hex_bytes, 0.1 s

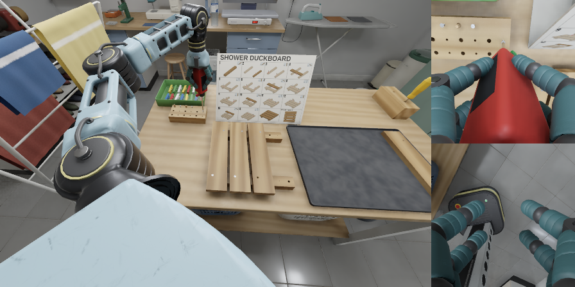R 463 403 -73, 0 100 1, 54 0 -84, 35, tips 18 -26 131, 19 26 131, -19 26 131, -19 -26 131. L -64 361 607, 1 100 -1, 100 -1 -5, 15, tips 22 15 129, 19 -16 130, -19 -15 129, -19 18 130. Base. Head 46 52. Camera 554, 0 78 62, 100 0 0

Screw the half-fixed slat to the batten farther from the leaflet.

800800800800800800B098008008008008008008008008008008008007FC7FE7A5800800800FED800800800800800800800800800800800800800800800800800
